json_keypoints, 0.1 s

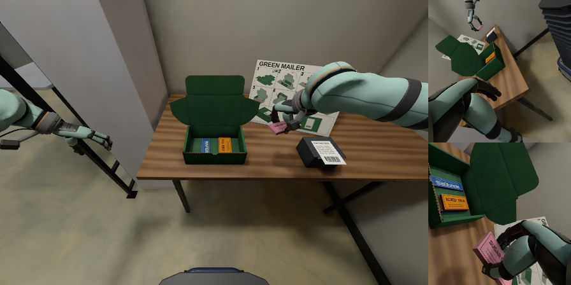R 556 -217 978, 9 -23 -97, 92 38 -1, 37, tips 14 13 104, 17 62 106, 4 62 105. L 510 403 910, 0 0 -100, -30 95 0, 69, tips 13 2 104, 17 -80 105, 3 -80 105. Base. Head 0 34. Camera 199 1 1281, 68 0 -73, 0 -100 0
{"right": {"points": [545.4, -188.8, 1094.4, 529.7, -227.9, 978.5, 582.0, -206.1, 978.0], "thumb": [13.5, 12.6, 104.4], "index": [17.0, 61.8, 105.7], "middle": [3.7, 62.1, 105.0]}, "left": {"points": [510.2, 402.8, 1029.8, 496.6, 445.6, 909.9, 523.6, 360.5, 909.7], "thumb": [12.7, 1.8, 104.3], "index": [17.2, -79.9, 105.4], "middle": [3.3, -80.4, 105.4]}, "base": [0.0, 0.0, 0.000], "head": [-0.002, 0.595]}

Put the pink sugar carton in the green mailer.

{"right": {"points": [549.1, -142.9, 1077.9, 548.9, -179.2, 961.6, 583.1, -154.6, 961.5], "thumb": [14.5, 30.6, 101.1], "index": [17.2, 50.0, 103.2], "middle": [4.0, 56.3, 103.3]}, "left": {"points": [510.2, 403.0, 1029.9, 496.7, 445.7, 910.0, 523.7, 360.6, 909.8], "thumb": [12.7, 1.2, 104.3], "index": [17.2, -80.4, 105.4], "middle": [3.3, -80.2, 105.4]}, "base": [-0.1, 0.1, 0.000]}
